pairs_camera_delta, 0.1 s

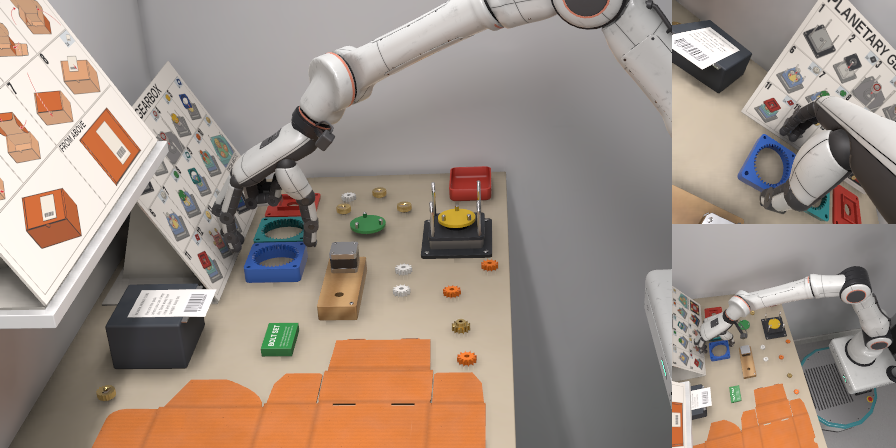R -103 21 1821, 9 89 44, -99 3 15, 100, tips 21 6 177, 33 127 178, 9 127 178, -14 57 93, -30 56 85. Base. Camera 1677, -9 -89 -44

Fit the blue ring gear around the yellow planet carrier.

position x=+2 y=+16 z=+8 grip=-1 thumb thumb_x=+0 thumb_y=+0 thumb_z=+0 index index_x=+0 index_y=+0 index_z=+0 middle middle_x=+0 middle_y=+0 middle_z=+0 ring ring_x=+0 ring_y=+0 ring_z=-1 little little_x=+0 little_y=+0 little_z=+0
